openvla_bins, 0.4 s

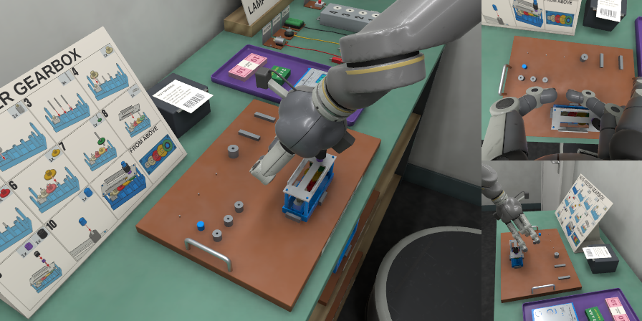R 46 -6 710, -42 40 81, 48 -66 58, 14, tips 0 -20 158, 30 125 157, 0 18 160, -30 122 159. Camera 624, -5 -71 -70

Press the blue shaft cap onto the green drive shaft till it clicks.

74 152 115 139 174 182 24 128 128 128 128 128 128 128 128 128 128 129 127
